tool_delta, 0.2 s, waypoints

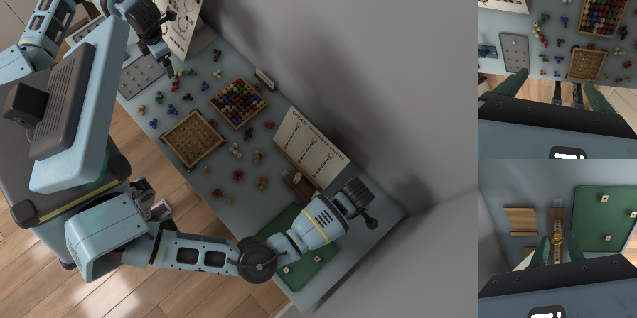R 272 1171 233, 0 100 -1, -57 -1 -82, 33. L -277 1019 685, 0 100 0, 58 0 -82, 110. Base. Camera 1310, -3 94 33, 100 3 0

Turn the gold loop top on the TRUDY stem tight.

R500500500500500442500 L500500500 B500500500
